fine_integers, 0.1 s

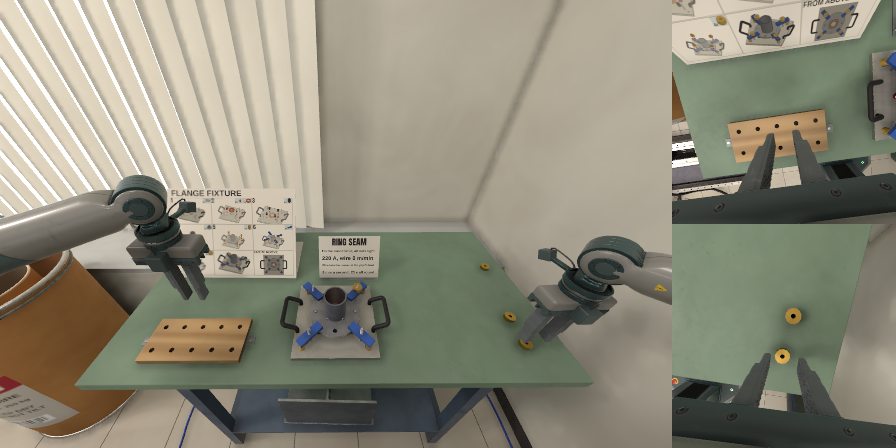R 431 -491 204, 0 0 -100, 3 -100 0, 44. L 485 341 296, 0 0 -100, 0 -100 0, 29. Base. Head 0 35. Camera 142 -1 748, 81 0 -58, 0 -100 0
43077,-49086,20432,31410,417,-13,4361,48537,34097,29621,-31383,7,0,2870,0,0,0,4,6185

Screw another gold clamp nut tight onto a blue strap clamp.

43073,-49027,20130,31413,415,-13,4361,48526,34111,29619,-31392,7,-1,2870,2,-9,-1,6,6185
